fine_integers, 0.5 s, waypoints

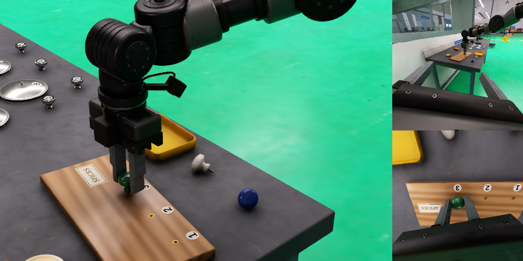R 648 -525 42, 0 0 -100, -6 100 0, 31. L 442 82 206, 44 -89 -7, -87 -41 -26, 110. Camera 1110 163 586, -57 -66 -49, -75 66 0
64769,-52509,4180,-931,31389,-35,3054,44164,8191,20601,15135,-12490,16695,11000

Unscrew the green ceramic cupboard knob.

64687,-52581,4191,-18928,25030,0,2554,44214,8183,20559,15133,-12494,16705,11000
